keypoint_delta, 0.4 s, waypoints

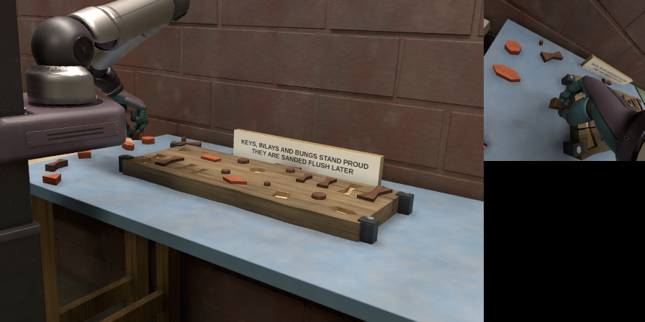R -324 349 1573, 0 100 1, 86 0 50, 5, tips 13 37 123, 24 56 125, 8 57 125, -9 40 58, -21 40 53. Base. Camera 444, 1 27 96, 100 -3 0

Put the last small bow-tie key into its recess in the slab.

R555493444501499508497500491t506522491i497488495m498489495r499502498l500501498 B500500500
